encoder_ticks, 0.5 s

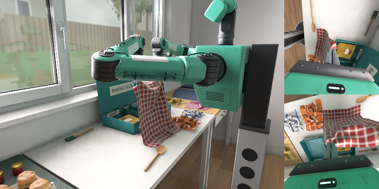R joints 97 25 -79 113 102 -100 90, 459 -35 358, -1 0 -100, 0 100 0, 2. L joints 94 51 -74 124 103 -104 -15, 454 207 360, 0 0 -100, 100 0 0, 2. Torso joints 689. Base. Camera -171 1051 543, 56 -80 -24, -82 -57 0
3155,2329,1147,3338,3209,910,3074,2,3120,2623,1204,3455,3218,863,1879,2,689,0,0,2048

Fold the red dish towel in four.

3160,2330,1148,3343,3205,909,3077,0,3130,2624,1198,3455,3220,866,1879,4,690,0,0,2048
